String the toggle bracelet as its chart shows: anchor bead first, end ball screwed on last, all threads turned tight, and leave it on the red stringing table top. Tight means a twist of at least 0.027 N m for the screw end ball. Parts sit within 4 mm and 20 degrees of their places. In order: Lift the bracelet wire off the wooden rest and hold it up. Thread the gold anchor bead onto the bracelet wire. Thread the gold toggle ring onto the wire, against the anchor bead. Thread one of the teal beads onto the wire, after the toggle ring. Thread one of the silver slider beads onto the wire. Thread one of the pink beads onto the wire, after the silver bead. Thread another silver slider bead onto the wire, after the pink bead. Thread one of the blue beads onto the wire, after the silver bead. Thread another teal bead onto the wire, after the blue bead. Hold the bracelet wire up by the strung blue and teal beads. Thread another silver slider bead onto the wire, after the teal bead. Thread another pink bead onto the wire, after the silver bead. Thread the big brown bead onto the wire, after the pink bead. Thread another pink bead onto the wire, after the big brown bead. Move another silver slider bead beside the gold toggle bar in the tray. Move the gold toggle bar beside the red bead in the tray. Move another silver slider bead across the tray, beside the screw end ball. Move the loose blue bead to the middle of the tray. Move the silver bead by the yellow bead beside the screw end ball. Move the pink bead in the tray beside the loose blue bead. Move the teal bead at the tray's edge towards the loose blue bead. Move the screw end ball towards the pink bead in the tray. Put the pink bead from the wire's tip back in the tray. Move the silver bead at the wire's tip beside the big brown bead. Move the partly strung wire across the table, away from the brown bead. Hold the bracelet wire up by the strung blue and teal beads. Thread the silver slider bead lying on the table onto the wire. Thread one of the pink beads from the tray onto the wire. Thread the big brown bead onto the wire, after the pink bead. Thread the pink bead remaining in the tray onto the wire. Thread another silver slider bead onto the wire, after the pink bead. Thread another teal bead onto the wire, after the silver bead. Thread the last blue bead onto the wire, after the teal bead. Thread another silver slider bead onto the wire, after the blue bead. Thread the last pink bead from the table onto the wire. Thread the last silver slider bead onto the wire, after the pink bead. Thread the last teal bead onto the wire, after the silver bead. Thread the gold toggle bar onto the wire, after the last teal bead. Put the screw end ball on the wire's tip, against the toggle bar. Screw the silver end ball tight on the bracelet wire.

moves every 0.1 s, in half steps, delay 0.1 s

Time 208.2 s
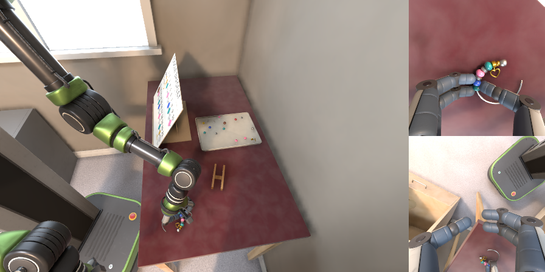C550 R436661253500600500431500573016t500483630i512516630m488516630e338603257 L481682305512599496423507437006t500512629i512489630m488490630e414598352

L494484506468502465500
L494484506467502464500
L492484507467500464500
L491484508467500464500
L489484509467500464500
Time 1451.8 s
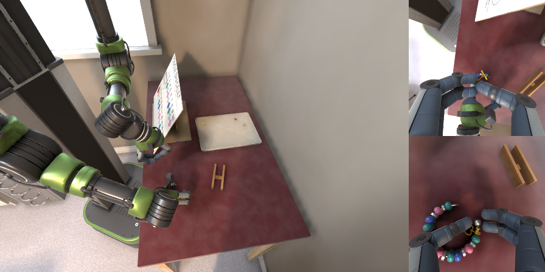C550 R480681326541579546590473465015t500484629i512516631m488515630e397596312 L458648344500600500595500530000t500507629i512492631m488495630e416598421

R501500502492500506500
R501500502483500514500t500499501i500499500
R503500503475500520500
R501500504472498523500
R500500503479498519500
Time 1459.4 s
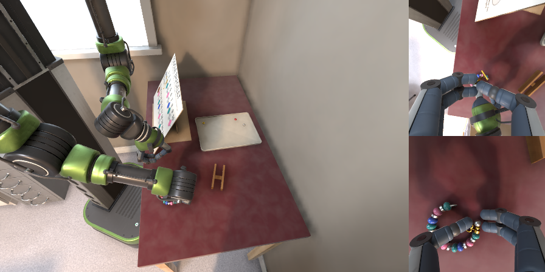C550 R480682323516598513591490459013t500485629i512514630m488515631e407593314 L458648344500600500595500530000t500508629i512493631m488495630e416598421

R498502501
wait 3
R497500500
Rt500504500i500496500m500496500
Ri500495500m500495500
R497500500t500504500m500495500
Rt500504501i500495500m500495500
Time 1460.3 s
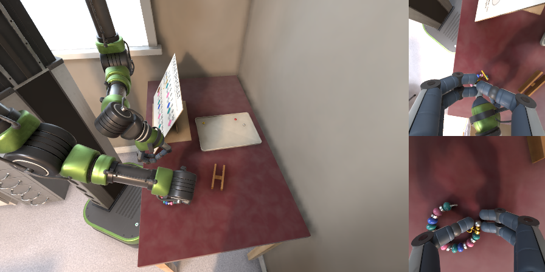C550 R479682323516598513591491459009t500486629i512513631m488513631e407593314 L458648344500600500595500530000t500508629i512493631m488495630e416598421

Rt500504500i500495500m500500499
Rt500499500i500495500m500500499
Rt500501499i500500499m500497499
Rt500502498i500500499m500495498
hold
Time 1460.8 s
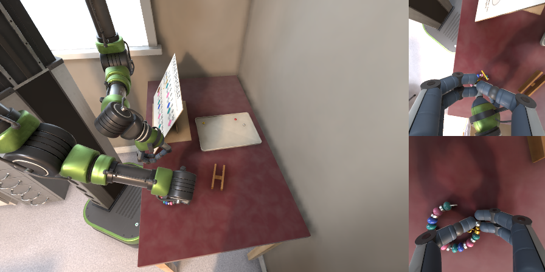C550 R479682323516598513591490459002t500490629i512505630m488511631e406594314 L458648344500600500595500530000t500508629i512493631m488495630e416598421

Rt500503498
Rt500503499
hold
hold
hold
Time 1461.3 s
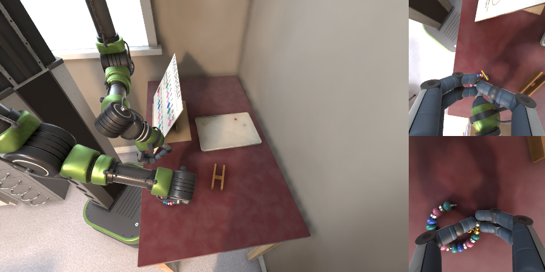C550 R479683323516598513591490459000t500491629i512506630m488510631e406594314 L458648344500600500595500530000t500508629i512493631m488495630e416598421

hold
hold
R498498501503500495500
R497496500508500488500
R497492500514500479500
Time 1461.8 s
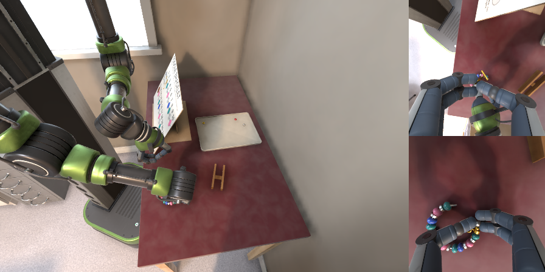C550 R479682323517598513591490459000t500491629i512506630m488510631e406594314 L458648344500600500595500530000t500508629i512493631m488495630e416598421

R496490498517500471500t500501499
R496488498521500465500i500501500
R494488499524500463500
R496486498524500463500t500501500
R496488498521500465500
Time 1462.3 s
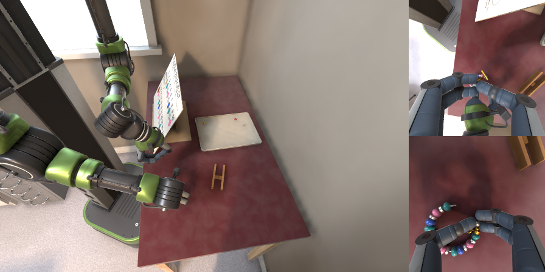C550 R479681323533591524588480457001t500490629i512507630m488510631e396596314 L458648344500600500595500530000t500508629i512493631m488495630e416598421

R496490498514500476500
R497494500
hold
Rm500498499
Rt500501499i500499500
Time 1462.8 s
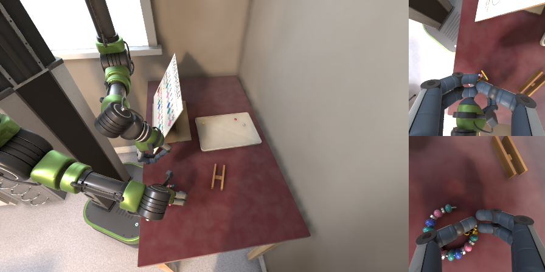C550 R479679323546583533584471455000t500491629i512507630m488508630e389597314 L458648344500600500595500530000t500508629i512493631m488495630e416598421

Rt500502499
Rm500499500
Rt500502499i500499499
Ri500498499m500499500
Rm500499500
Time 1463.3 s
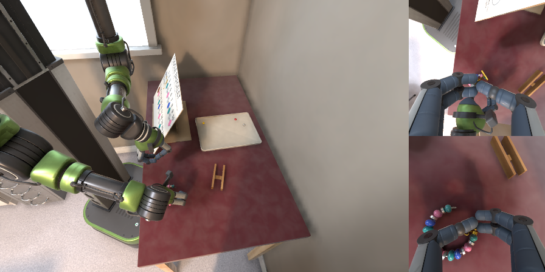C550 R479679323546582533584470455000t500493628i512506630m488506629e389597314 L458648344500600500595500530000t500508629i512493631m488495630e416598421

Rt500501500i500499500
Rm500499500
hold
Rt500501500i500499500m500499500
hold
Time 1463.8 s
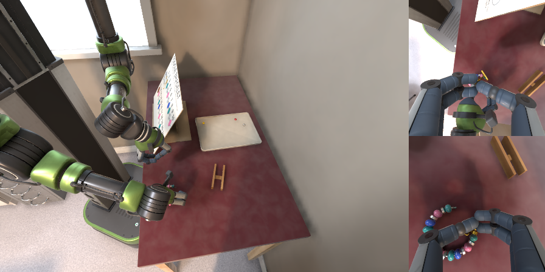C550 R479679323546582533584470455000t500494628i512505629m488505629e389597314 L458648344500600500595500530000t500508629i512493631m488495630e416598421

Rm500499500
Ri500499500
Rt500501500m500499500
Ri500498500
Rt500502499
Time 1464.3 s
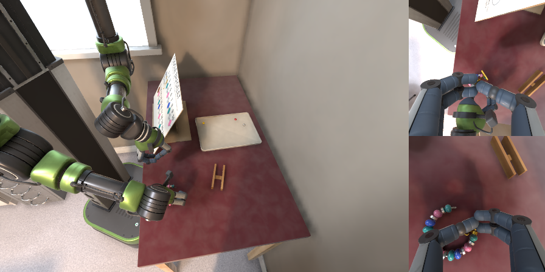C550 R479679323546582533584470455000t500494628i512505630m488505630e389597314 L458648344500600500595500530000t500508629i512493631m488495630e416598421

Rt500501500i500499500
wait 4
Rm500499500
hold
hold
hold
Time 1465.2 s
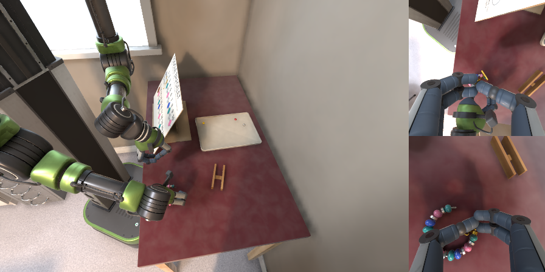C550 R479679323546582533584470455000t500494629i512504630m488505630e389597314 L458648344500600500595500530000t500508629i512493631m488495630e416598421

hold
hold
hold
hold
hold
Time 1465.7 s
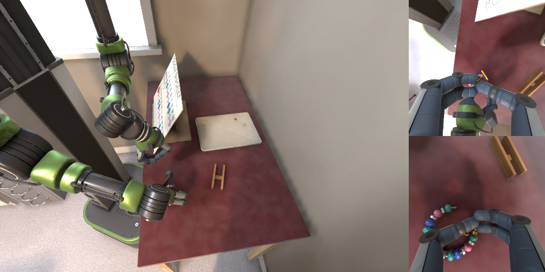C550 R479679323546582533584470455000t500494629i512504630m488505630e389597314 L458648344500600500595500530000t500508629i512493631m488495630e416598421

hold
hold
hold
hold
hold
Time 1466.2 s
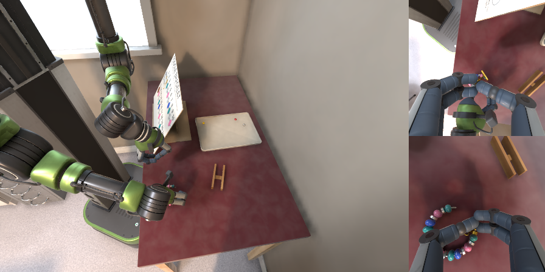C550 R479679323546582533584470455000t500494629i512504630m488505630e389597314 L458648344500600500595500530000t500508629i512493631m488495630e416598421

hold
hold
hold
hold
hold
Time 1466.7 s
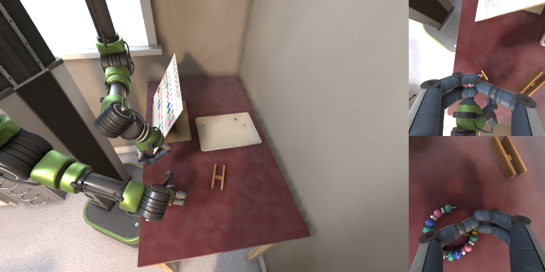C550 R479679323546582533584470455000t500494629i512504630m488505630e389597314 L458648344500600500595500530000t500508629i512493631m488495630e416598421

hold
hold
hold
hold
hold
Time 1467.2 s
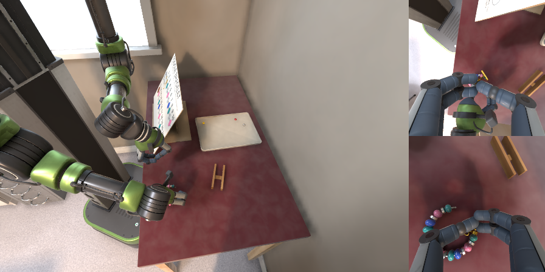C550 R479679323546582533584470455000t500494629i512504630m488505630e389597314 L458648344500600500595500530000t500508629i512493631m488495630e416598421

hold
hold
hold
hold
hold
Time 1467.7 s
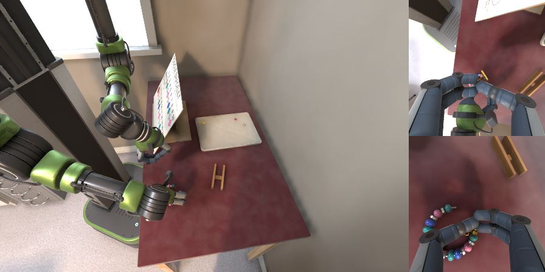C550 R479679323546582533584470455000t500494629i512504630m488505630e389597314 L458648344500600500595500530000t500508629i512493631m488495630e416598421

hold
hold
hold
hold
hold
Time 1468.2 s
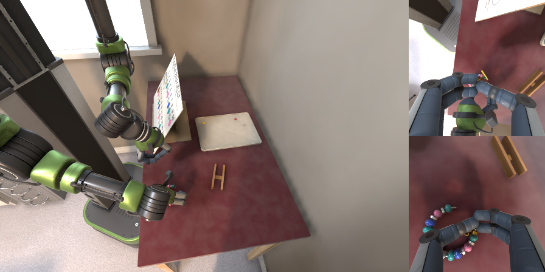C550 R479679323546582533584470455000t500494629i512504630m488505630e389597314 L458648344500600500595500530000t500508629i512493631m488495630e416598421

hold
hold
hold
hold
hold
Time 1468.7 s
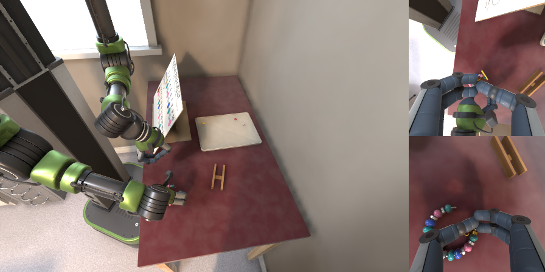C550 R479679323546582533584470455000t500494629i512504630m488505630e389597314 L458648344500600500595500530000t500508629i512493631m488495630e416598421

hold
hold
hold
hold
hold
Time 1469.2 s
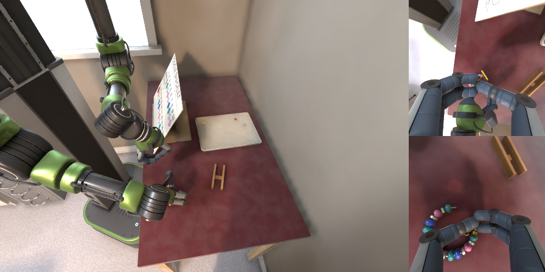C550 R479679323546582533584470455000t500494629i512504630m488505630e389597314 L458648344500600500595500530000t500508629i512493631m488495630e416598421

hold
hold
hold
hold
hold
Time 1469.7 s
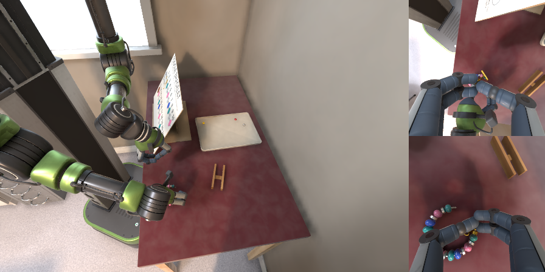C550 R479679323546582533584470455000t500494629i512504630m488505630e389597314 L458648344500600500595500530000t500508629i512493631m488495630e416598421

hold
hold
hold
hold
hold
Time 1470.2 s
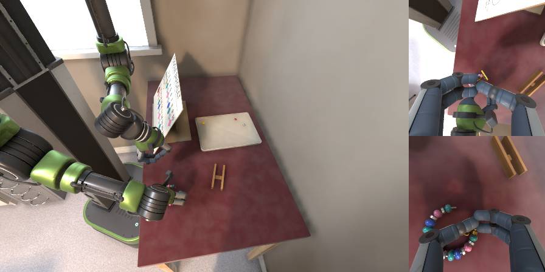C550 R479679323546582533584470455000t500494629i512504630m488505630e389597314 L458648344500600500595500530000t500508629i512493631m488495630e416598421

hold
hold
hold
hold
hold
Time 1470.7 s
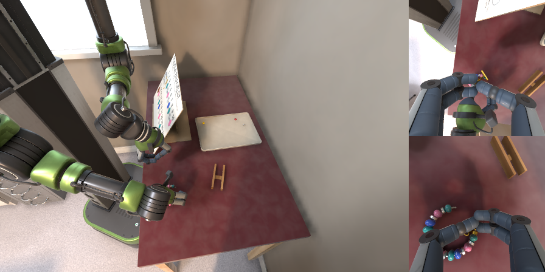C550 R479679323546582533584470455000t500494629i512504630m488505630e389597314 L458648344500600500595500530000t500508629i512493631m488495630e416598421

hold
hold
hold
hold
hold
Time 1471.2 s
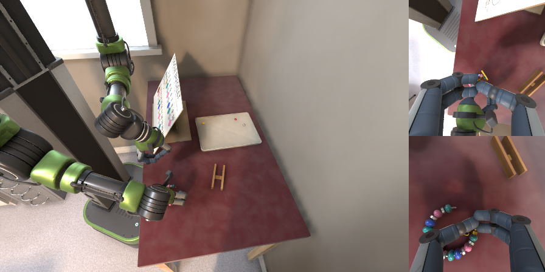C550 R479679323546582533584470455000t500494629i512504630m488505630e389597314 L458648344500600500595500530000t500508629i512493631m488495630e416598421

hold
hold
hold
hold
hold
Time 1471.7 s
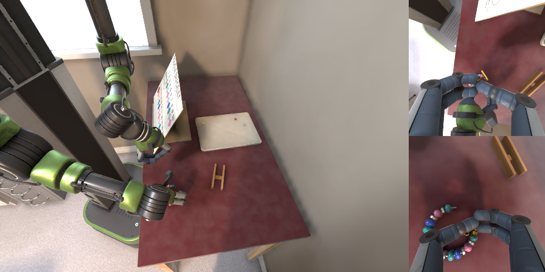C550 R479679323546582533584470455000t500494629i512504630m488505630e389597314 L458648344500600500595500530000t500508629i512493631m488495630e416598421

hold
hold
hold
hold
hold
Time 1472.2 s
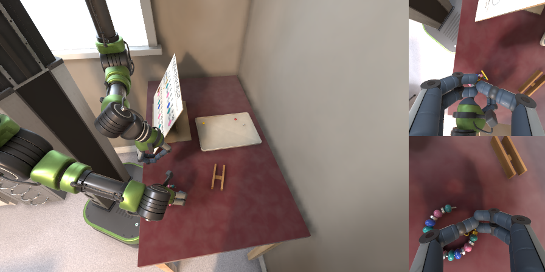C550 R479679323546582533584470455000t500494629i512504630m488505630e389597314 L458648344500600500595500530000t500508629i512493631m488495630e416598421

hold
hold
hold
hold
hold
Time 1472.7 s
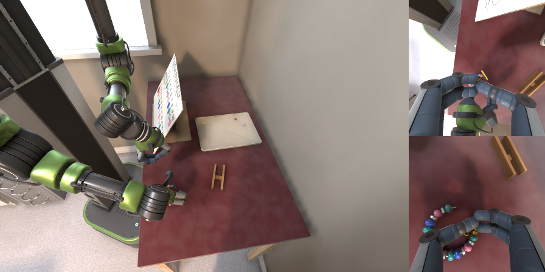C550 R479679323546582533584470455000t500494629i512504630m488505630e389597314 L458648344500600500595500530000t500508629i512493631m488495630e416598421

hold
hold
hold
hold
hold
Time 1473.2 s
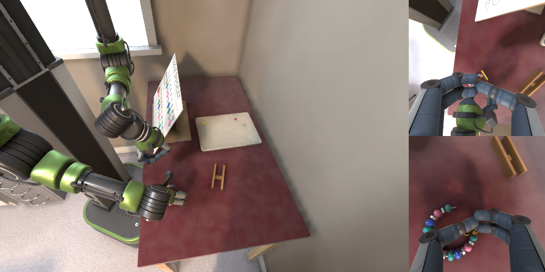C550 R479679323546582533584470455000t500494629i512504630m488505630e389597314 L458648344500600500595500530000t500508629i512493631m488495630e416598421

hold
hold
hold
hold
hold
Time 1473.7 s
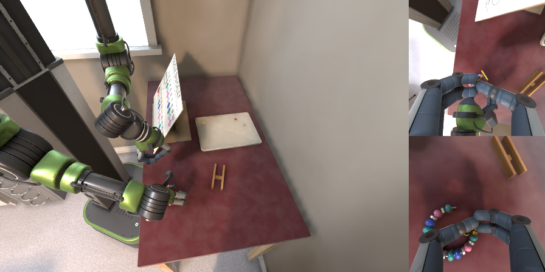C550 R479679323546582533584470455000t500494629i512504630m488505630e389597314 L458648344500600500595500530000t500508629i512493631m488495630e416598421

hold
hold
hold
R493478498500492500500
R489460496499482498500t500499500i500501500m500500499
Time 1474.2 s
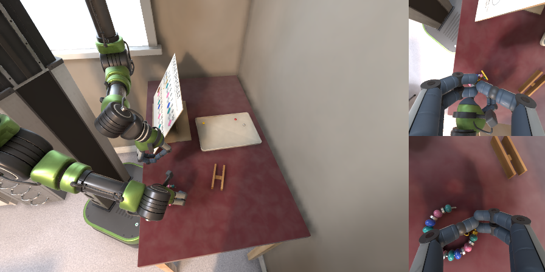C550 R479679323546582533584470455000t500494629i512504630m488505630e389597314 L458648344500600500595500530000t500508629i512493631m488495630e416598421

R485446494500476497500t500497500i500504500m500503500
R485448494500474497500t500495501i500506501m500505501
R488462494500480497500t500495501m500505501
Ri500503500
R496490501500494500500m500502500
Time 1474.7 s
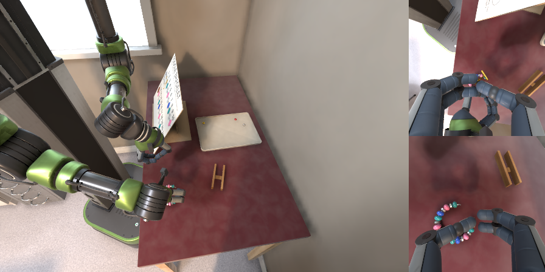C550 R477671322543582539589469467003t500489629i512510631m488509631e388597314 L458648344500600500595500530000t500508629i512493631m488495630e416598421

hold
R498498501
hold
hold
Ri500501501
Rt500492507i500508507m500507507
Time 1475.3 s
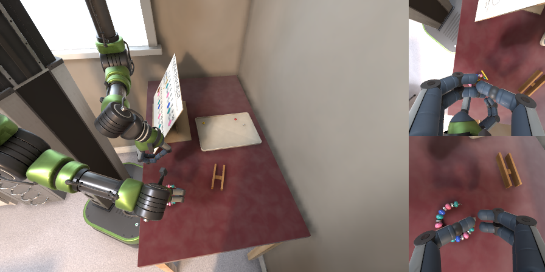C550 R477670322542582540590469468005t500488630i512510630m488510631e388597314 L458648344500600500595500530000t500508629i512493631m488495630e416598421

Rt500473517i500527517m500527517
Rt500451517i500543517m500544517
Rt500449509i500550509m500551509
Rt500464501i500536501
Rt500479497i500522498m500522498
